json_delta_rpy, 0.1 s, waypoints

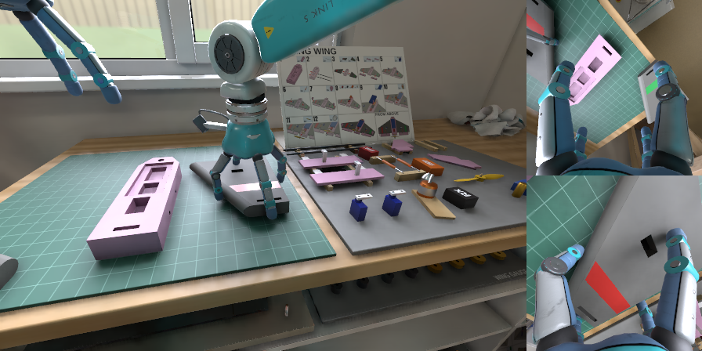R 518 44 27, 12 -1 -99, 45 -89 6, 104, tips 0 -59 124, 85 0 116, 0 57 123, -85 0 116. L 398 253 198, 0 0 -100, -97 -23 0, 126, tips 0 73 123, 73 0 123, 0 -73 123, -73 0 123. Base. Head 3 28. Camera 168 5 231, 88 4 -46, 5 -100 0

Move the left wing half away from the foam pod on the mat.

{"right": {"position": {"x": -0.1, "y": 0.0, "z": 8.3}, "rotation": {"roll": 0.5, "pitch": -0.5, "yaw": -0.1}, "grip": 0.71, "thumb": {"thumb_x": 0.0, "thumb_y": 5.2, "thumb_z": 0.7}, "index": {"index_x": -0.2, "index_y": 0.0, "index_z": 0.0}, "middle": {"middle_x": 0.0, "middle_y": -6.8, "middle_z": 0.9}, "ring": {"ring_x": 0.2, "ring_y": 0.0, "ring_z": 0.0}}, "left": {"position": {"x": -0.4, "y": 0.1, "z": 0.0}, "rotation": {"roll": 0.0, "pitch": 0.2, "yaw": -0.1}, "index": {"index_x": -0.3, "index_y": 0.0, "index_z": 0.1}, "middle": {"middle_x": 0.0, "middle_y": 0.1, "middle_z": 0.1}, "ring": {"ring_x": 0.4, "ring_y": 0.0, "ring_z": 0.1}}, "base": {"forward": -0.5, "left": 0.1, "turn_left": 0.0}, "head": {"pan": 0.0, "tilt": -0.6}}
